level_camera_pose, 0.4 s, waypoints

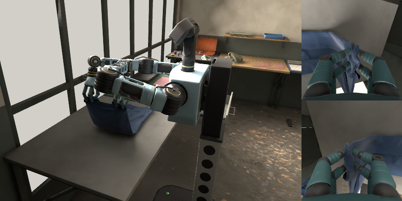R -333 543 1219, -10 96 -28, 35 29 89, 2, tips 19 -12 129, 19 7 127, -19 9 128, -19 -9 129. L -150 545 1151, -9 96 -28, -32 -29 -90, 1, tips 18 11 128, 19 -7 127, -19 -7 128, -19 11 129. Base. Camera 1512, 1 40 91, 100 -3 0
R417636555490596472535529589002t500500500i500500500m500500500r500500500 L462636538491596472468471410001t500500500i500500500m500500500r500500500 B500500500

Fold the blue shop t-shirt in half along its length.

R417636556490595472535530589000t500523487i500470479m500468477r500534475 L463636539491596472468471410000t500478487i500530478m500531477r500463474 B500423500
